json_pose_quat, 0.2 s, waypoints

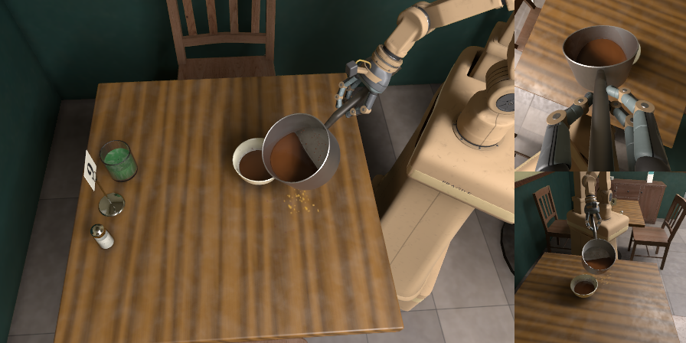R 222 -282 283, 42 -29 -86, -55 -84 1, 8, tips 0 -13 122, 10 14 123, -10 5 123. Camera 857 -145 1032, -45 -26 -86, -50 86 0
{"arm": {"position": [0.222, -0.282, 0.283], "rotation": [0.080, 0.925, -0.274, 0.252], "gripper": 0.008, "thumb": [0.000, -0.013, 0.122], "index": [0.010, 0.014, 0.123], "middle": [-0.010, 0.005, 0.123]}}

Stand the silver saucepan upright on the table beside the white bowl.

{"arm": {"position": [0.258, -0.275, 0.250], "rotation": [0.036, 0.949, -0.117, 0.290], "gripper": 0.000, "thumb": [0.000, 0.009, 0.109], "index": [0.010, -0.007, 0.112], "middle": [-0.010, -0.007, 0.118]}}
